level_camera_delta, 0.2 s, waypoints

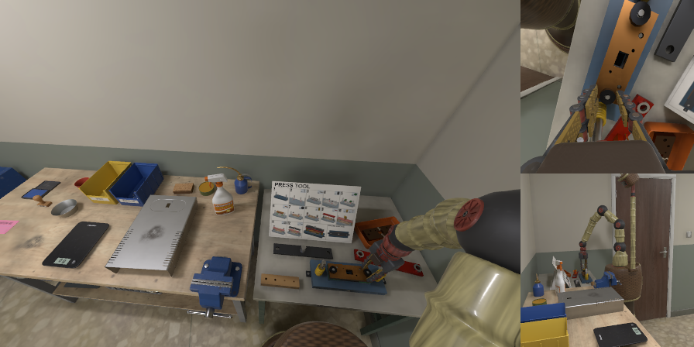R 446 816 290, 0 100 0, -30 0 95, 34. Base. Camera 1753, 0 68 73, 100 0 0

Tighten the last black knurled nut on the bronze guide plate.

R501501500500497500482 B500500500
